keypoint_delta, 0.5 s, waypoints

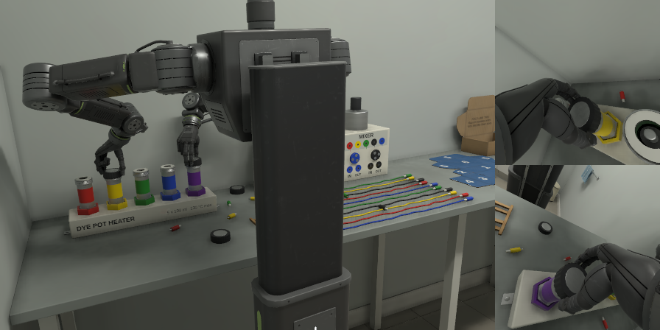R -201 346 1351, 0 100 0, -19 0 -98, 62, tips 12 2 104, 19 77 105, 5 77 105, -8 34 55, -18 33 50. L -445 347 1250, 0 100 0, 93 0 -36, 62, tips 13 -2 105, 20 -77 105, 6 -77 106, -8 -34 55, -18 -33 50. Base. Camera 528, -1 27 96, 100 4 0

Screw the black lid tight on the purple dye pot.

R498501501502501506500501497t500500500i500500500m500500500r500500500l500500500 L499501500496499502504500499t500500500i500501500m500501500r500500500l500500500
